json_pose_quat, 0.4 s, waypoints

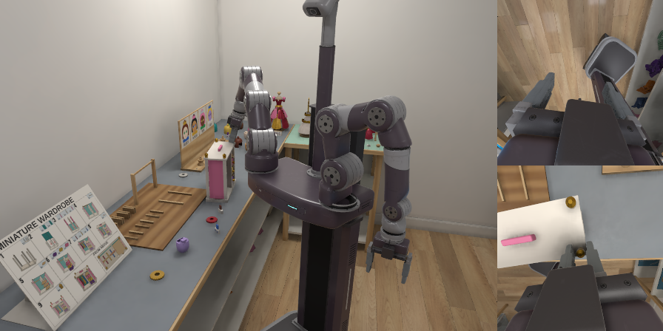R -140 -637 241, 18 -19 -97, -73 -68 0, 25. L 43 374 107, 0 0 -100, 33 -94 1, 94. Base. Camera 989 863 867, -59 -71 -38, -77 64 -1
{"right": {"position": [-0.140, -0.637, 0.241], "rotation": [0.053, 0.908, -0.397, 0.120], "gripper": 0.025}, "left": {"position": [0.043, 0.374, 0.107], "rotation": [0.003, 0.986, 0.169, 0.001], "gripper": 0.094}, "base": [0.000, 0.000, 0.000]}

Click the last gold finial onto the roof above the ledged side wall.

{"right": {"position": [-0.141, -0.636, 0.255], "rotation": [0.054, 0.908, -0.397, 0.120]}}
